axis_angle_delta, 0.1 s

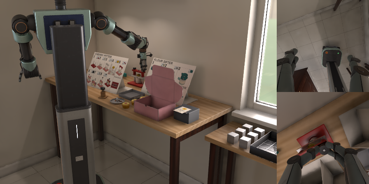R 411 -684 147, 0 0 -100, -100 6 0, 15, tips 0 -16 145, 12 15 145, -12 19 146. L 472 210 159, 0 0 -100, 0 -100 0, 126, tips 0 75 145, 12 -74 147, -12 -74 147. Base. Camera -1878 270 796, 88 -35 -32, -37 -93 -1

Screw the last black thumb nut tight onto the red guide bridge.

right position: 0.0 0.3 0.1; rotation: 0.27 0.10 -0.96 0.5; gripper: 0.2; thumb: 0.0 0.2 -0.1; index: 0.0 -0.1 0.0; middle: 0.0 -0.3 -0.1
left position: 0.0 0.1 0.0
base: 0.0 0.0 0.0
